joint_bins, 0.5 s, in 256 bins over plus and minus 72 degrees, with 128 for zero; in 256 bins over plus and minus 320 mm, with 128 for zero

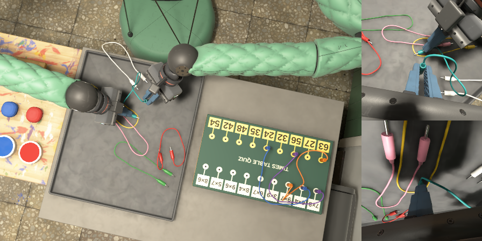R joints 92 52 -109 124 -95 46 171, 637 -96 31, 10 48 -87, -98 18 -1, 0. L joints 86 43 -99 134 -129 53 48, 600 -20 93, 37 -53 -76, -82 -58 0, 10. Torso joints 580. Base. Camera 801 86 1137, -13 0 -99, -1 100 0

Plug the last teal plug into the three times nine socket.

128 128 128 128 128 128 128 1 128 128 128 128 128 128 128 1 128 128 128 128
